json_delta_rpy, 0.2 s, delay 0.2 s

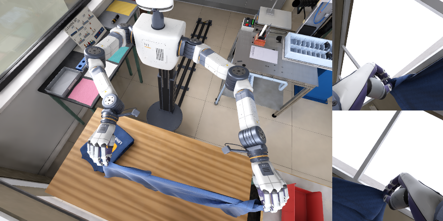R 829 85 701, 73 24 -64, 65 4 76, 0, tips 17 42 122, 21 57 126, 4 57 125, -12 52 122, -28 54 109. L 786 644 701, 67 39 -63, -62 -17 -77, 0, tips 16 -44 121, 21 -58 125, 4 -57 124, -12 -54 122, -28 -56 109. Base. Camera 879 338 1333, -45 -16 -88, -32 95 -1

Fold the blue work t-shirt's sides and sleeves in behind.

{"right": {"position": {"x": 4.4, "y": 0.0, "z": -0.4}, "rotation": {"roll": 0.1, "pitch": -0.3, "yaw": 0.2}}, "left": {"position": {"x": 3.5, "y": -0.2, "z": -0.5}, "rotation": {"roll": 0.0, "pitch": -0.3, "yaw": 0.2}}}
